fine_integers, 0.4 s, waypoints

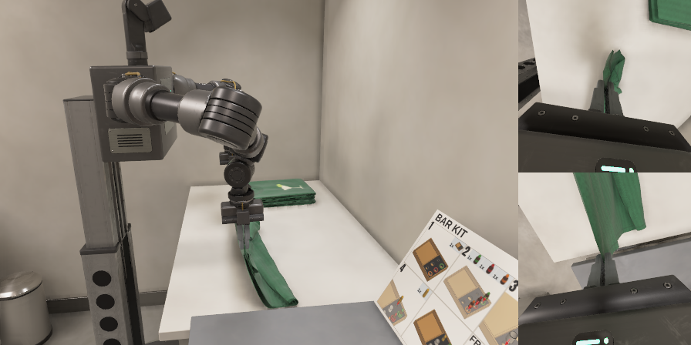R 355 -322 1006, 3 0 -100, 100 2 3, 4. L 346 304 1004, 3 0 -100, 100 1 3, 5. Base. Camera 315 -1234 1470, 9 96 -27, 100 -10 -2
35524,-32202,100562,21911,22263,347,377,34601,30403,100428,21960,22174,329,482,0,0,0

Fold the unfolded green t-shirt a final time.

39391,-32218,106171,21946,22299,168,112,38617,30456,105945,22105,22297,206,632,0,2,-2
